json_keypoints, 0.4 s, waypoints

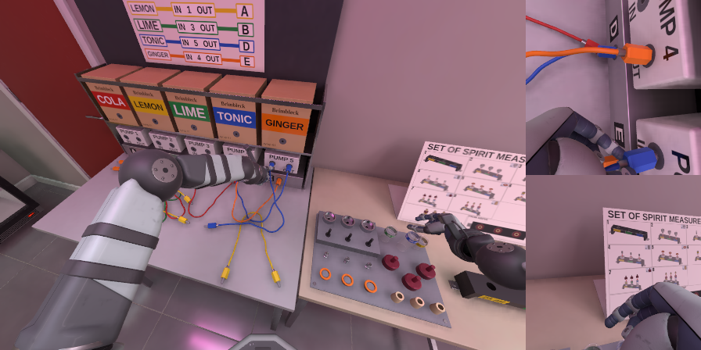R 408 -413 192, 52 37 -77, 57 -82 0, 17, tips 13 19 105, 13 59 105, 6 36 62, -8 34 56. L 686 -27 125, 70 -67 -26, -13 -48 87, 4, tips 12 -27 104, 13 -50 105, 5 -37 61, -8 -34 54. Base. Head 0 45. Camera 134 -2 649, 71 0 -71, 0 -100 0
{"right": {"points": [345.0, -457.7, 284.0, 397.2, -398.3, 191.8, 418.2, -428.5, 191.6], "thumb": [12.7, 18.6, 104.6], "index": [13.2, 59.5, 105.1], "middle": [5.6, 36.5, 62.3], "ring": [-8.2, 33.6, 55.8]}, "left": {"points": [602.0, 53.1, 156.1, 684.2, -32.6, 134.7, 687.3, -21.2, 114.3], "thumb": [11.9, -27.2, 103.7], "index": [13.1, -49.9, 105.3], "middle": [5.4, -36.8, 60.6], "ring": [-8.5, -33.6, 53.7]}, "base": [0.0, 0.0, 0.000], "head": [0.001, 0.785]}

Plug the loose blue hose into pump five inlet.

{"right": {"points": [345.8, -457.9, 283.7, 397.8, -398.5, 191.5, 418.8, -428.5, 191.3], "thumb": [12.6, 18.8, 104.6], "index": [13.1, 59.3, 105.1], "middle": [5.6, 36.2, 61.8], "ring": [-8.2, 33.6, 55.7]}, "left": {"points": [612.3, 47.1, 162.6, 694.8, -37.7, 140.3, 697.5, -28.1, 122.9], "thumb": [13.3, -33.1, 102.3], "index": [14.2, -43.2, 103.5], "middle": [5.3, -36.7, 60.7], "ring": [-8.5, -33.5, 53.9]}, "base": [-0.2, 0.1, 0.000]}
